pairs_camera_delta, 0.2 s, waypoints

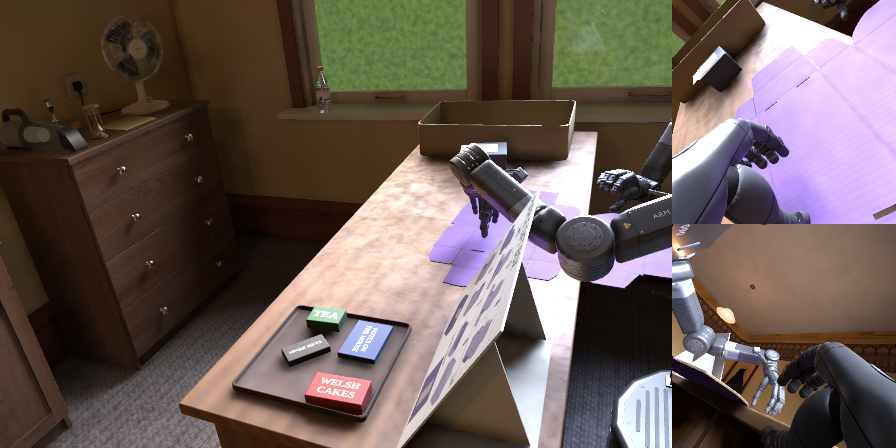R 745 -67 1461, -72 57 -39, -31 -77 -55, 46, tips 15 16 124, 21 78 125, 4 78 126, -12 79 122, -28 80 109. L 373 2 1327, 12 89 43, -46 44 -77, 62, tips 15 -8 125, 21 -85 126, 4 -86 125, -12 -86 122, -28 -88 109. Base. Camera 1446, -12 -89 -43

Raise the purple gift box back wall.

R: position x=-1 y=+0 z=+2 grip=+1 thumb thumb_x=+0 thumb_y=+0 thumb_z=+0 index index_x=+0 index_y=+0 index_z=+0 ring ring_x=+0 ring_y=-1 ring_z=+0 little little_x=+0 little_y=+0 little_z=+0 | L: position x=-5 y=+29 z=+1 rotation rx=-0.1 ry=+0.0 rz=-0.1 grip=+1 thumb thumb_x=+0 thumb_y=+0 thumb_z=+0 index index_x=+0 index_y=+0 index_z=+0 middle middle_x=+0 middle_y=+0 middle_z=+0 little little_x=+0 little_y=-1 little_z=+0 | base forward=+0 left=+0 turn_left=+0.0
